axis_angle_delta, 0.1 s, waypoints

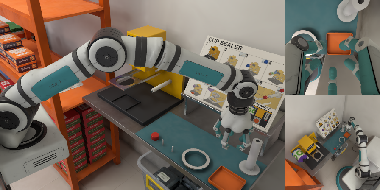R 666 -385 997, 15 4 -99, -71 -70 -13, 52, tips 0 -34 146, 32 -10 146, 20 27 146, -20 28 146, -33 -10 147. Base. Camera 6 -747 1619, 50 68 -53, 81 -59 0

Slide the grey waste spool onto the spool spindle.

position: 0.3 -4.9 -0.4; rotation: -0.45 0.88 -0.14 2.7; gripper: 5.2; thumb: 0.0 0.0 0.0; index: 0.0 0.0 0.0; middle: 0.1 0.0 0.0; ring: -0.1 0.0 0.0; little: 0.0 0.0 -0.1
base: 0.0 0.0 0.0
